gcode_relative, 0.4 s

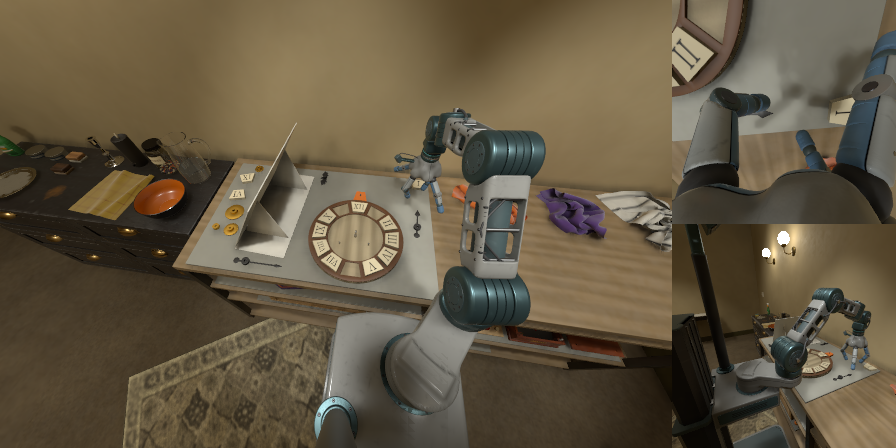R 666 -45 913, -1 1 -100, 63 -78 -1, 57, tips 0 -38 158, 124 0 138, 0 38 157, -124 0 138. Base. Head 10 55. Camera 30 149 1559, 56 11 -82, 17 -99 -2

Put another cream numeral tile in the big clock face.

G91 G1 X73.8 Y-25.6 Z-11.7 A-0.4 B0.2 C31.9 S57.1
M100 (base) -0.7 0.0 0.1
